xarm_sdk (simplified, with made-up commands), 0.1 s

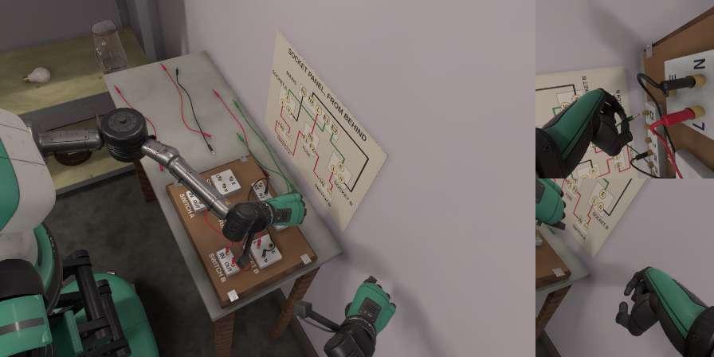R 672 -379 116, 29 14 -95, 86 40 32, 5, tips 18 32 106, 18 61 107, 6 44 74, -10 40 66, -22 40 60. L 666 -93 90, 45 64 -62, -82 58 -1, 0, tips 18 -37 106, 19 -55 108, 6 -45 63, -10 -42 56, -22 -41 51. Base. Camera 313 -462 900, 35 46 -82, 87 -48 10
right.set_servo_cartesian([672.3, -379.2, 115.7, 161.2, -0.1, 114.8])
right.set_gripper_position(44)
right.move_thumb(17.5, 32.4, 106.4)
right.move_index(18.3, 61.2, 107.5)
right.move_middle(6.3, 43.7, 74.0)
right.move_ring(-10.0, 40.2, 66.2)
right.move_little(-21.6, 39.5, 60.0)
left.set_servo_cartesian([666.1, -93.2, 89.8, -179.5, 51.4, -124.8])
left.set_gripper_position(0)
left.move_thumb(17.8, -37.2, 105.8)
left.move_index(18.7, -54.6, 107.9)
left.move_middle(6.5, -44.5, 62.9)
left.move_ring(-10.4, -42.1, 56.0)
left.move_little(-21.8, -41.4, 51.2)
base.move(0.0, 0.0, 0.0)

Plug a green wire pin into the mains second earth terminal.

right.set_servo_cartesian([672.4, -379.1, 115.8, 161.2, -0.1, 114.8])
right.set_gripper_position(45)
right.move_thumb(17.3, 31.6, 105.8)
right.move_index(18.0, 60.5, 107.5)
right.move_middle(5.7, 43.7, 73.7)
right.move_little(-21.4, 39.5, 60.1)
left.set_servo_cartesian([665.5, -92.9, 84.3, -179.5, 51.4, -124.8])
left.move_thumb(18.3, -42.3, 103.4)
left.move_index(19.6, -49.4, 105.2)
left.move_middle(6.5, -44.5, 62.8)
left.move_ring(-10.6, -42.3, 55.7)
left.move_little(-21.2, -40.6, 51.4)
base.move(-0.2, -0.1, 0.0)
